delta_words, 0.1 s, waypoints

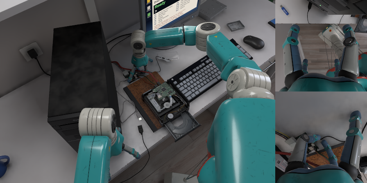R -47 926 712, -1 100 -3, 74 -1 -67, 8, tips 0 -12 121, 87 0 116, 0 10 121, -88 0 115. L -117 661 205, 0 100 0, 16 0 99, 126, tips 0 73 123, 73 0 123, 0 -73 123, -73 0 123. Camera 937, -6 84 53, 100 7 0

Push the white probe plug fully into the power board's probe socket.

R up 2 tipaway 0 close 1t500501500i500500500m500500500r497500497 L right 0
